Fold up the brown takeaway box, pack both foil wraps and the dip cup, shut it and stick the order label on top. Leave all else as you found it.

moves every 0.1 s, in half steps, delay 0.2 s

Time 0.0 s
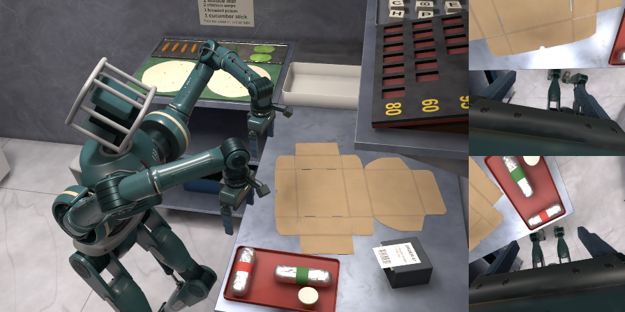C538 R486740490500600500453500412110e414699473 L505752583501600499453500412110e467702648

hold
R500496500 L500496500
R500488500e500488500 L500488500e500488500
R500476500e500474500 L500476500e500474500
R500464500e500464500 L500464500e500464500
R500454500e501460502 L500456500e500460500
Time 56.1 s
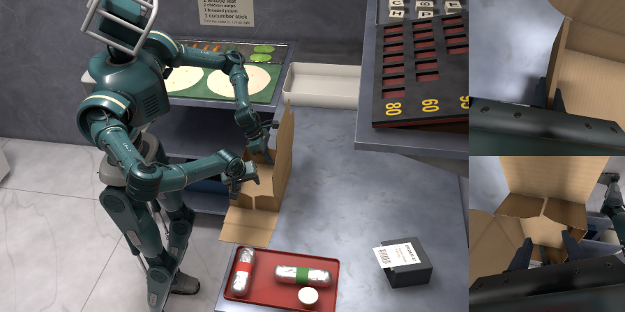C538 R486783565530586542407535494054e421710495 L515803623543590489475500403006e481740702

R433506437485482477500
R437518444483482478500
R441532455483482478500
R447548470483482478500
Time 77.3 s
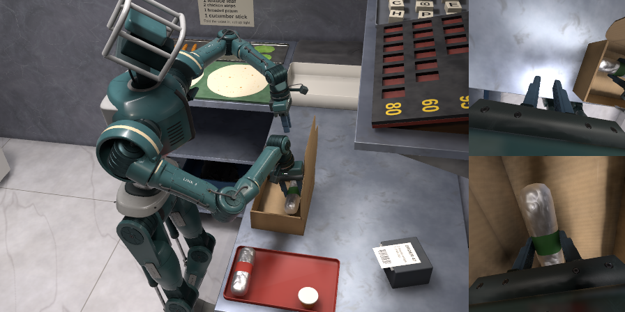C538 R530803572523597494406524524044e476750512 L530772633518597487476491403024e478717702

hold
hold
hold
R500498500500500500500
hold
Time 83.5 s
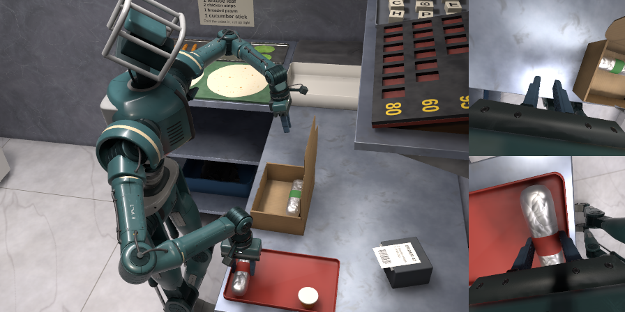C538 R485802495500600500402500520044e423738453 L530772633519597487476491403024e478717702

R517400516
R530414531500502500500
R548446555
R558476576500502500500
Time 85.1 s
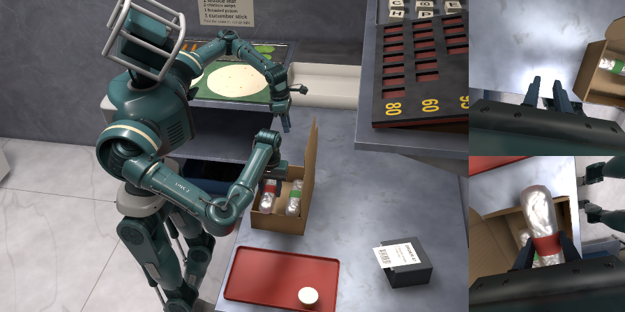C538 R511780563500600499403500524044e477738497 L530772633519597487476491403024e478717702

R515498558
R506498519
hold
hold
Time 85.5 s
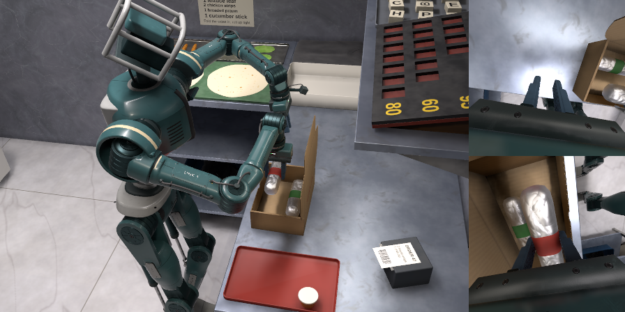C538 R514780576500600500403500525044e481736509 L530772633519597487476491403024e478717702

hold
hold
R500540500
R500582500
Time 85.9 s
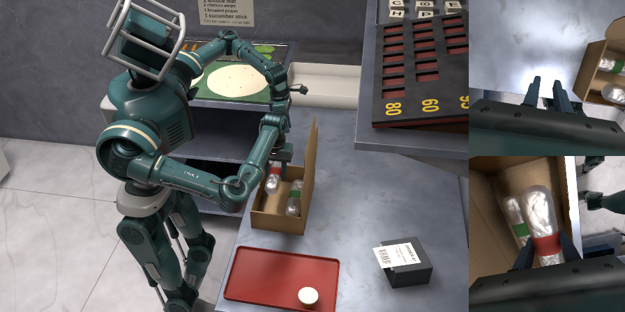C538 R514780576500600500403500525044e481736509 L530772633519597487476491403024e478717702

R499598498
R499588498
R498560501
R498528501
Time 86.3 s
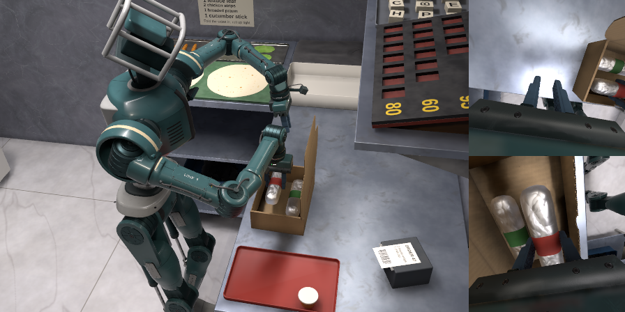C538 R514799576500600500403500525044e478744510 L530772633518597487476491403024e478717702

R500508500
hold
hold
R500500500500500500514
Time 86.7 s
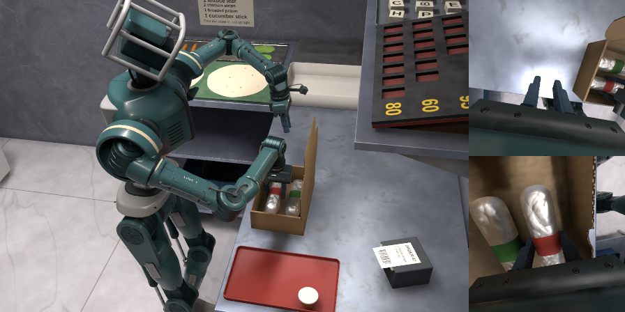C538 R514803576500600500403500525044e477746510 L530772633519597487476491403024e478717702

hold
hold
hold
R500478500
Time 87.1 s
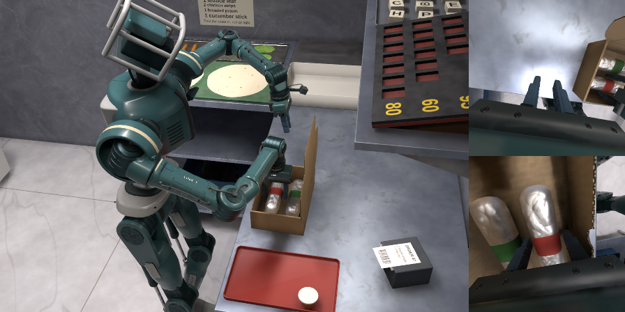C538 R514803576500600500403500525058e477746510 L530772633519597487476491403024e478717702

R500436500e509480495
R500410494e514468490
R498410480500498500500e513462480
R495432456500494500500e500472458
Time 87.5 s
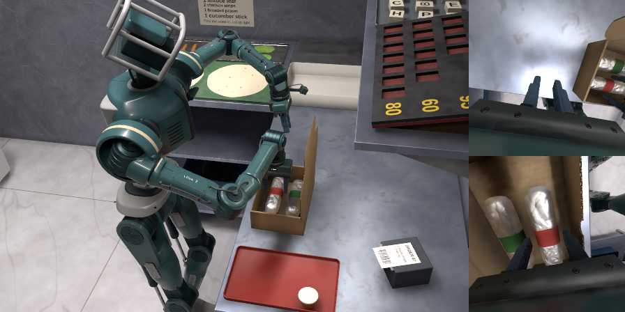C538 R514789575500600500403500525058e479742509 L530772633518597487476491403024e478717702

R490468424498490501500e482490434
R490492403499488502500
R489500399501488502500
R489498399500488500500
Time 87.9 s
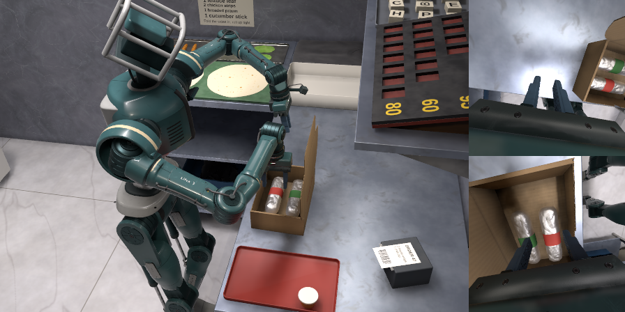C538 R512782558500600500402500517058e476738495 L530772632519597487476491403024e478717702

R487498400498488501500
R489498399498488501500
R489498399498488501500
R489498399500488500500
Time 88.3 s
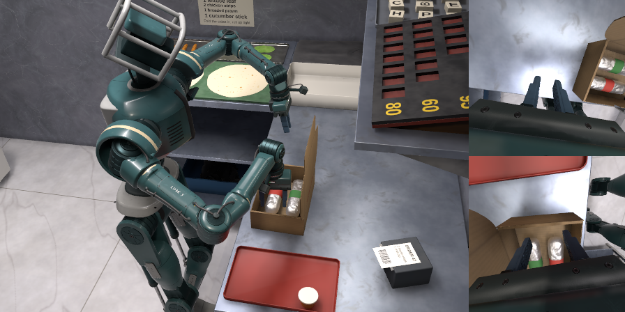C538 R510782538500600500400500509058e466736478 L530772633519597487476491403024e478717702

R489498399501486502500
R488498397499486502500
R489498399498488501500
R493498400500488500500
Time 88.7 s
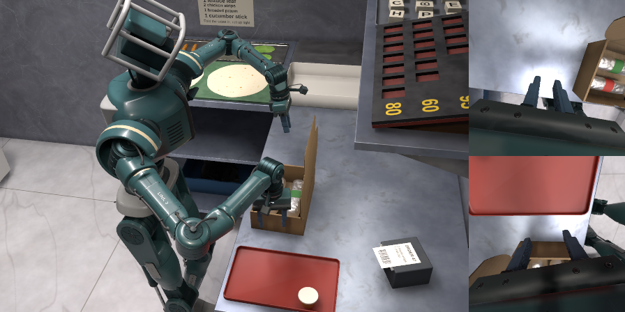C538 R508781516500600500400500499058e453732464 L530772633519597487476491403024e478717702

R503498399500486500500
R519500402498484501500
R535504408498480501500
R552506416498478501500
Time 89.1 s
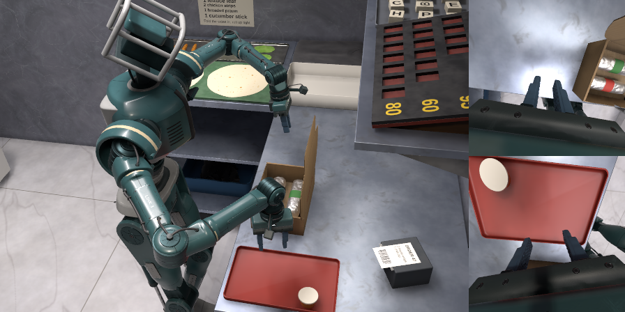C538 R510781491500600500401500487058e443729457 L530772632519597487476491403024e478717702

R567506424498478499500
R573506430498476499500
R575506431498476501500
R560506449498482501500
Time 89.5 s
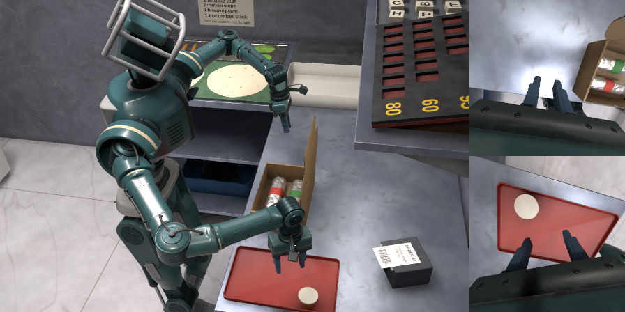C538 R522782476500600499404500472058e449727460 L530772633519597487476491403024e478717702

R529502479
R508500498499498498500
hold
hold
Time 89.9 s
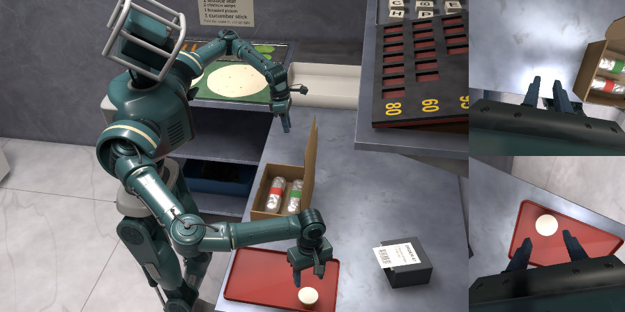C538 R530783470500600499407500464058e455727464 L530772633519597487476491403024e478717702

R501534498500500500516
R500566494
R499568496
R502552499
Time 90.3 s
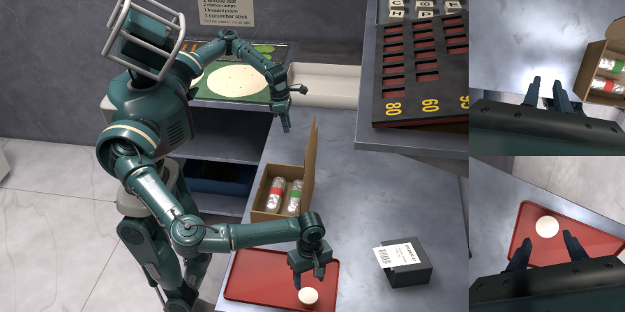C538 R530790469500600500407500464067e455730465 L530772633519597487476491403024e478717702

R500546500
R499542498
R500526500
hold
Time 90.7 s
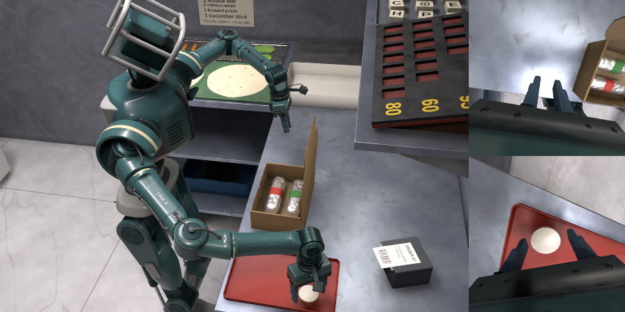C538 R530801469500600499407500464074e456734467 L530772633519597487476491403024e478717702

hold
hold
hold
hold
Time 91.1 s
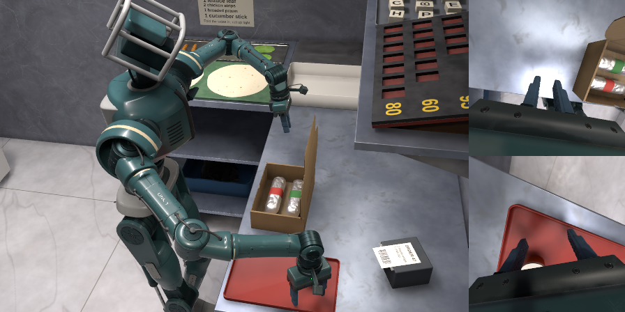C538 R530802469500600499407500464074e456734467 L530772633519597487476491403024e478717702

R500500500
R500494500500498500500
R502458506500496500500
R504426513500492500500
